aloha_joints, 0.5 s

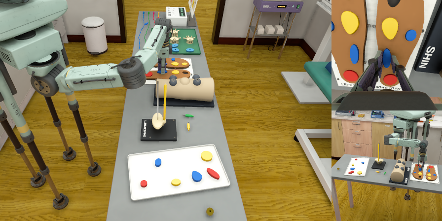R joints -20 101 -85 90 101 -95 70, 448 502 39, 0 1 -100, 66 -75 0, 21. Torso joints 533. Base. Camera 1093 -448 798, -40 62 -68, 83 56 3
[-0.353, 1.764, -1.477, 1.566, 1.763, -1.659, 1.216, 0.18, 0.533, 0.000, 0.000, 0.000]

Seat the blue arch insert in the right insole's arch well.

[-0.356, 1.765, -1.474, 1.563, 1.765, -1.667, 1.216, 0.30, 0.532, 0.000, 0.000, 0.000]
